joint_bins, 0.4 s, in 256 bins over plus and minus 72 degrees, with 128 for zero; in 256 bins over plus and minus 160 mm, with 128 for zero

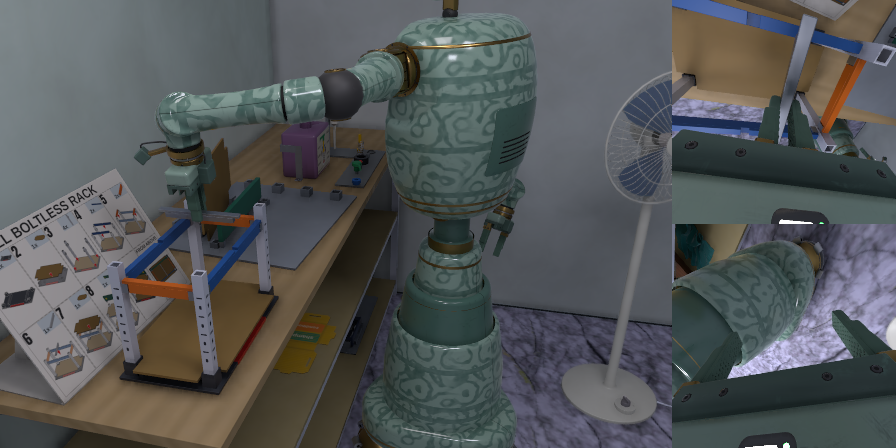R joints 22 -5 116 65 125 98 46, 77 -342 599, 0 49 -87, 1 -87 -49, 110. L joints 85 122 -89 79 -107 103 -45, 116 712 1067, 9 -14 -99, 52 -84 16, 11. Torso joints 398. Base. Camera -885 1314 1566, 65 -63 -42, -71 -71 -2

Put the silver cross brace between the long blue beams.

128 128 128 128 128 128 128 255 132 125 119 113 131 124 117 0 128 128 128 128
